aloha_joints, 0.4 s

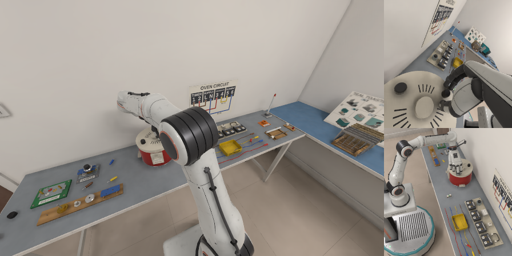R joints -19 21 85 -69 109 81, 611 50 174, 0 0 -100, -5 -100 0, 43, tips 21 34 177, 33 99 178, 9 99 178, -14 57 94, -31 56 85. Torso joints 384. Camera 22 124 682, 73 -30 -61, -38 -92 0
[-0.329, 0.358, 1.487, -1.205, 1.910, 1.418, 0.32, 0.021, 0.034, 0.177, 0.033, 0.099, 0.178, 0.009, 0.099, 0.178, -0.014, 0.057, 0.094, -0.031, 0.056, 0.085, 0.384]

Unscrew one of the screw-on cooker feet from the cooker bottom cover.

[-0.327, 0.356, 1.489, -1.210, 1.912, 1.415, 0.25, 0.021, 0.039, 0.177, 0.033, 0.093, 0.178, 0.009, 0.095, 0.178, -0.014, 0.057, 0.094, -0.030, 0.056, 0.085, 0.384]
